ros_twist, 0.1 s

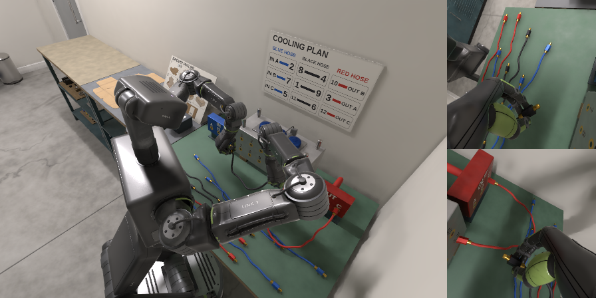R 446 -87 191, 1 30 -96, 8 -95 -29, 9, tips 15 32 125, 24 58 126, 7 55 126, -10 43 56, -22 42 50. L 374 132 189, 45 -10 -89, 85 -27 46, 9, tips 15 -33 124, 24 -59 125, 7 -56 124, -10 -42 56, -22 -42 51. Base. Camera -1 -513 922, 33 63 -70, 90 -45 2

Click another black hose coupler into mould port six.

right_twist: {linear: {x: 0.051, y: -0.042, z: -0.049}, angular: {x: 0.08, y: 0.02, z: 0.60}}
right_gripper: {position: 0.000}
right_thumb: {thumb_x: 0.000, thumb_y: 0.000, thumb_z: 0.000}
right_index: {index_x: 0.002, index_y: -0.010, index_z: 0.005}
right_middle: {middle_x: -0.002, middle_y: -0.011, middle_z: -0.003}
right_ring: {ring_x: 0.000, ring_y: 0.000, ring_z: 0.000}
right_little: {little_x: 0.000, little_y: 0.000, little_z: 0.000}
left_twist: {linear: {x: 0.037, y: -0.095, z: -0.069}, angular: {x: -0.07, y: -0.16, z: -0.19}}
left_gripper: {position: 0.000}
left_thumb: {thumb_x: 0.000, thumb_y: 0.000, thumb_z: 0.000}
left_index: {index_x: 0.000, index_y: 0.000, index_z: 0.000}
left_middle: {middle_x: 0.000, middle_y: 0.000, middle_z: 0.000}
left_ring: {ring_x: 0.000, ring_y: 0.000, ring_z: 0.000}
left_little: {little_x: 0.000, little_y: 0.000, little_z: 0.000}
cmd_vel: {linear: {x: 0.000, y: 0.000}, angular: {z: 0.00}}
